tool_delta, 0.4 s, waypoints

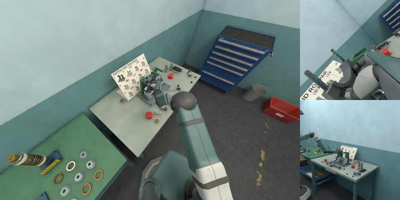R -8 617 638, -78 3 63, 63 2 78, 25, tips 13 20 124, 14 75 125, 6 45 63. Base. Head 40 55. Camera 841, 0 82 57, 100 0 0

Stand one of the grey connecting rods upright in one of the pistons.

R501499498500500500509t500490500i500508500m500500501 B500500500
